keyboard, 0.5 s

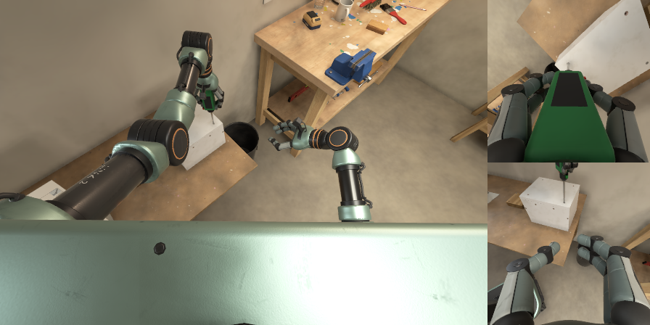R 113 618 403, -70 55 46, 50 -8 86, 26, tips 0 -22 146, 12 21 147, -12 22 147. L -133 605 536, -2 100 0, -100 -2 5, 35, tips 0 26 145, 12 -27 146, -12 -26 146. Base. Camera 898, 0 90 43, 100 0 0

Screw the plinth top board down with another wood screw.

L> f2 x15
